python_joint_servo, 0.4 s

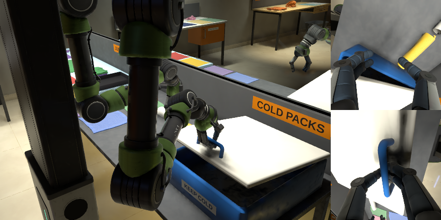R joints -35 -24 128 -34 -58 -140, 397 -90 1072, 27 0 -96, -96 -1 -27, 0, tips 0 -5 143, 12 -1 144, -12 -2 145. L joints -1 -6 114 -19 -73 -152, 483 251 1053, 0 0 -100, 88 47 0, 55, tips 0 37 145, 12 -36 146, -12 -35 146. Torso joints 838. Base. Camera -255 -760 1644, 51 75 -42, 82 -58 -4
right.servo_j([-0.615, -0.413, 2.232, -0.588, -1.021, -2.435])
right.gripper.move(0.000)
right.move_thumb(0.000, -0.005, 0.143)
right.move_index(0.012, -0.001, 0.144)
right.move_middle(-0.012, -0.002, 0.145)
left.servo_j([-0.011, -0.100, 1.997, -0.329, -1.273, -2.648])
left.gripper.move(0.055)
left.move_thumb(0.000, 0.037, 0.145)
left.move_index(0.012, -0.036, 0.146)
left.move_middle(-0.012, -0.035, 0.146)
torso.move(0.838)
base.move(0.000, 0.000, 0.000)

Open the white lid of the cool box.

right.servo_j([-0.602, -0.363, 2.342, -0.566, -1.114, -2.531])
right.move_thumb(0.000, 0.015, 0.131)
right.move_index(0.012, -0.014, 0.136)
right.move_middle(-0.012, -0.016, 0.136)
left.servo_j([-0.011, -0.104, 2.001, -0.329, -1.273, -2.648])
